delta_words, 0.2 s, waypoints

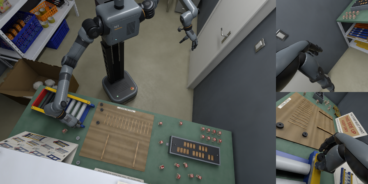R -358 1075 241, 0 100 1, 84 1 -54, 33, tips 18 22 123, 26 71 125, 6 72 124, -13 40 67. L 492 854 857, 0 100 0, -85 0 53, 96, tips 17 13 122, 29 -106 123, 6 -107 125, -18 -107 121. Base. Camera 1178, 8 90 43, 100 -9 0

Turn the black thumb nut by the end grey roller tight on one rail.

R right 1 up 1 away 1 tipaway 0 close 1t500500500i500500500m500500500r500500500 L right 1 away 1 tipaway 0 B500500500
